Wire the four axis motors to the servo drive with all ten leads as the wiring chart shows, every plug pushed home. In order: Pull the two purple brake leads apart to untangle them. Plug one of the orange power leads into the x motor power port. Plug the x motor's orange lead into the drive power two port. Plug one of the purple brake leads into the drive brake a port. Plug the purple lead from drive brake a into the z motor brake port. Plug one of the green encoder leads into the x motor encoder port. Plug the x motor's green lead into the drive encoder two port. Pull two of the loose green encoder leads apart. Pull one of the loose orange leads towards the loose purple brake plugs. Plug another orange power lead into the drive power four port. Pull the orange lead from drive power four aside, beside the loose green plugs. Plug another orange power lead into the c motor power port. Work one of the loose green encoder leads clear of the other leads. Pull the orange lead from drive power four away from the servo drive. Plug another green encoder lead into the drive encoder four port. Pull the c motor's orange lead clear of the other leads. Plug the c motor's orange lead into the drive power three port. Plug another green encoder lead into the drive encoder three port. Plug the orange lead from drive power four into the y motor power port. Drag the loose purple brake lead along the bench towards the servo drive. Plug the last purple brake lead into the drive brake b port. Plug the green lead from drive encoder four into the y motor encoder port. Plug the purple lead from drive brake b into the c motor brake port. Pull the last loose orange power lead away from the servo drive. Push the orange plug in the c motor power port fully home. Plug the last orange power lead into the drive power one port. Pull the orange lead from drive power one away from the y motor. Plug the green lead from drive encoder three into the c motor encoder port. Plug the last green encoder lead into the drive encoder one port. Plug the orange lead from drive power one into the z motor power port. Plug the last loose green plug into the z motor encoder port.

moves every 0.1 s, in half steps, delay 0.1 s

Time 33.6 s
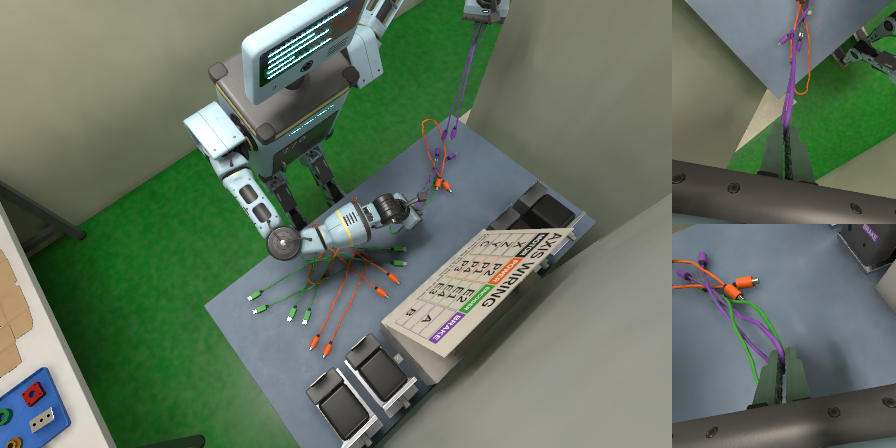C564 R551780395555577533551500414006e448738351 L590697492501600505403499525004e545664549

hold
hold
hold
hold
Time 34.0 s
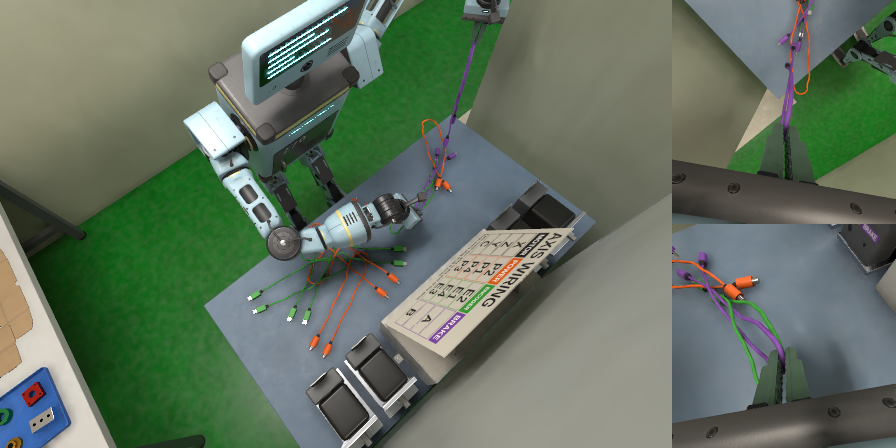C564 R551780395555577533551500414006e448738351 L590697492501600505403499525004e545664549

hold
hold
hold
hold
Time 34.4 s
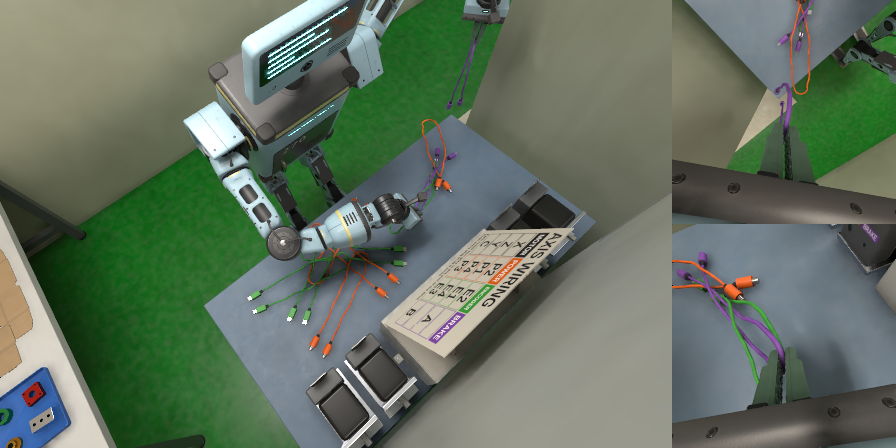C564 R551780395555577533551500414006e448738351 L590697492501600505403499525004e545664549

hold
hold
L500500500
hold
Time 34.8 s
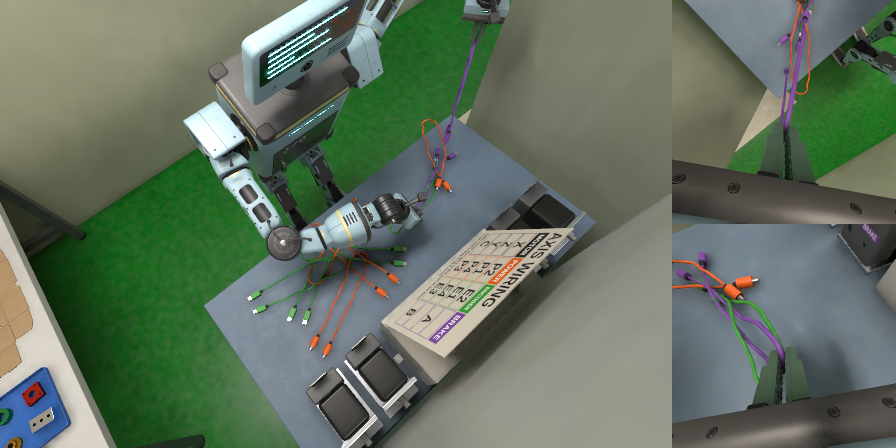C564 R551780395555577533551500414006e448738351 L590697492501600505403499525004e545664549

hold
hold
hold
hold
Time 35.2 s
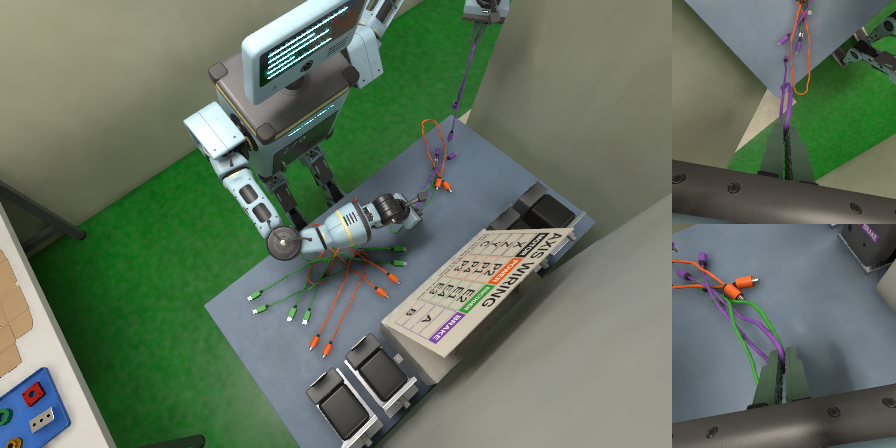C564 R551780395555577533551500414006e448738351 L590697492501600505403499525004e545664549

hold
hold
hold
hold
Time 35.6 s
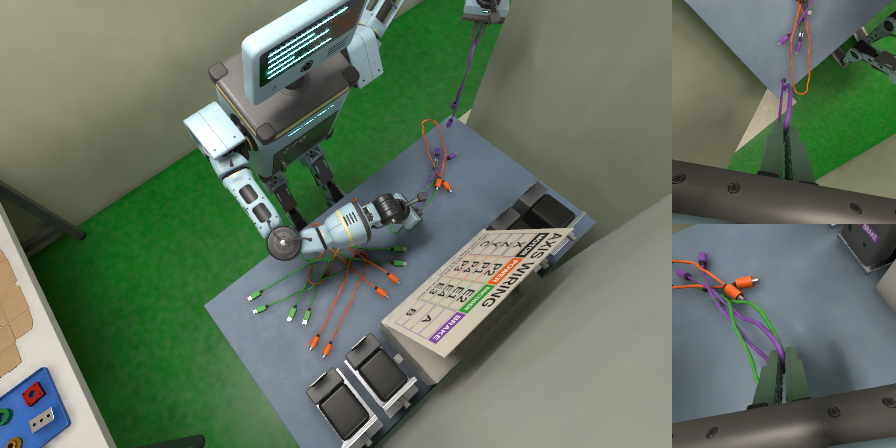C564 R551780395555577533551500414006e448738351 L590697492501600505403499525004e545664549

hold
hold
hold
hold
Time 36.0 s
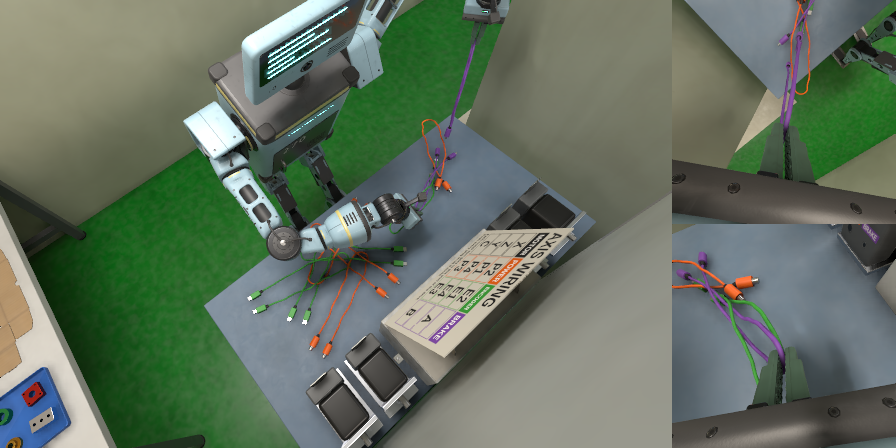C564 R551780395555577533551500414006e448738351 L590697492501600505403499525004e545664549

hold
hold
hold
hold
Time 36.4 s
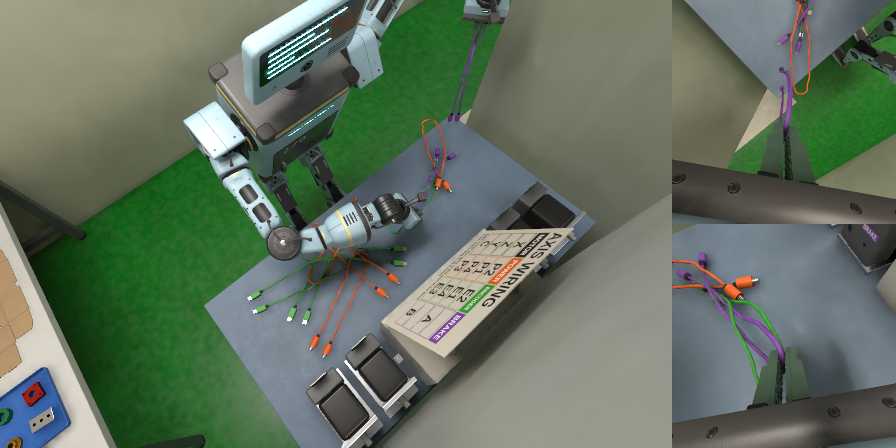C564 R551780395555577533551500414006e448738351 L590697492501600505403499525004e545664549

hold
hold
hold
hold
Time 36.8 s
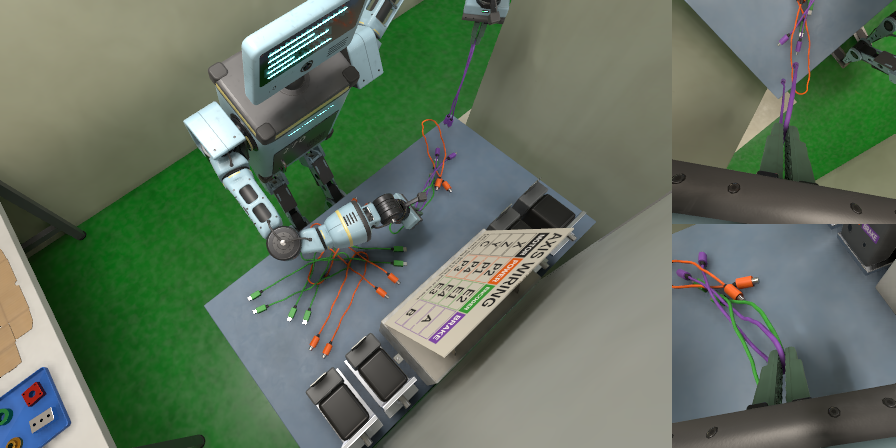C564 R551780395555577533551500414006e448738351 L590697492501600505403499525004e545664549

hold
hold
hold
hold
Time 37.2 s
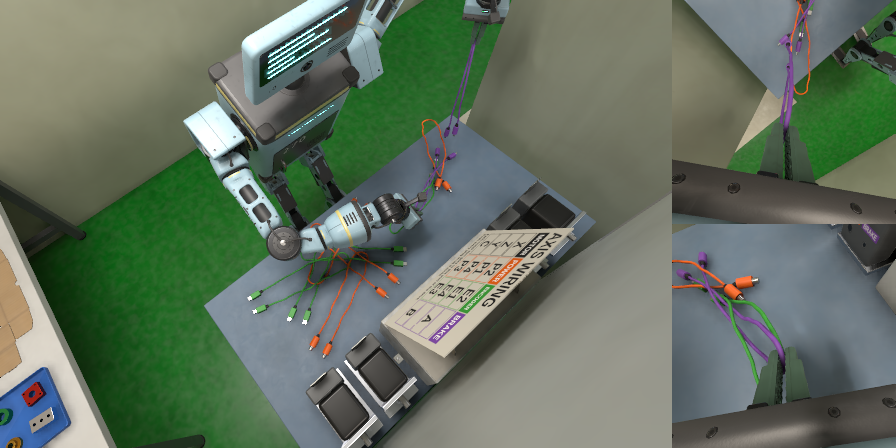C564 R551780395555577533551500414006e448738351 L590697492501600505403499525004e545664549

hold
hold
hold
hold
